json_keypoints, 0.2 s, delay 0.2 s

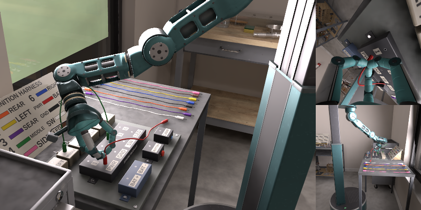R 487 175 865, -48 25 -84, -7 -97 -25, 1, tips 0 -11 137, 4 2 135, -10 6 138. Base. Camera 435 888 1397, -11 -88 -46, -99 9 6
{"arm": {"points": [544.1, 145.4, 966.7, 487.8, 185.8, 868.2, 486.4, 165.2, 862.8], "thumb": [0.0, -10.5, 136.8], "index": [3.9, 2.3, 134.7], "middle": [-10.2, 5.9, 137.6]}, "base": [0.0, 0.0, 0.000]}

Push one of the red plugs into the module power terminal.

{"arm": {"points": [564.4, 127.5, 1008.6, 513.7, 172.0, 907.9, 513.6, 139.0, 899.2], "thumb": [0.0, -15.9, 136.7], "index": [13.0, 7.3, 136.8], "middle": [-13.2, 7.9, 136.6]}, "base": [0.2, 0.0, -0.001]}
